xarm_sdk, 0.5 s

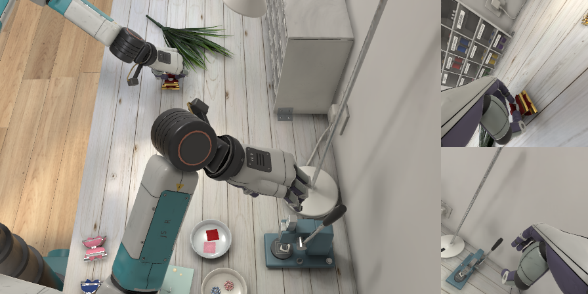R 656 -78 407, 21 0 -98, 98 0 21, 50, tips 15 15 122, 21 80 123, 4 80 123, -13 81 119, -28 82 106. L 437 513 15, -1 34 -94, -100 -4 0, 5, tips 18 -31 104, 18 -65 105, 6 -37 87, -9 -32 78, -19 -32 71. Camera 545 -447 1091, 3 55 -83, 100 -1 3
right.set_servo_cartesian([656.2, -78.0, 407.2, 168.1, -0.1, 90.2])
right.set_gripper_position(457)
right.move_thumb(15.1, 14.9, 122.0)
right.move_index(20.9, 79.9, 123.1)
right.move_middle(4.2, 79.9, 122.6)
right.move_ring(-12.8, 81.0, 119.5)
right.move_little(-28.0, 82.5, 106.2)
left.set_servo_cartesian([437.3, 513.0, 15.2, -179.9, 20.0, -87.9])
left.set_gripper_position(47)
left.move_thumb(18.0, -30.5, 104.1)
left.move_index(18.1, -64.8, 104.7)
left.move_middle(6.5, -36.6, 86.9)
left.move_ring(-9.1, -31.6, 78.4)
left.move_little(-18.5, -32.2, 70.6)

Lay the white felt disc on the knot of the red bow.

right.set_servo_cartesian([655.4, -77.3, 407.3, 168.1, -0.1, 90.3])
right.move_thumb(15.0, 15.5, 121.7)
right.move_index(20.9, 80.0, 123.1)
right.move_ring(-12.9, 80.8, 119.5)
right.move_little(-27.5, 82.0, 106.2)
left.set_servo_cartesian([435.7, 511.7, 34.4, -179.9, 20.0, -87.8])
left.set_gripper_position(66)
left.move_thumb(17.4, -28.6, 104.0)
left.move_index(17.1, -66.8, 105.7)
left.move_middle(6.4, -36.7, 87.0)
left.move_ring(-9.3, -31.6, 77.8)
left.move_little(-17.7, -32.5, 70.2)
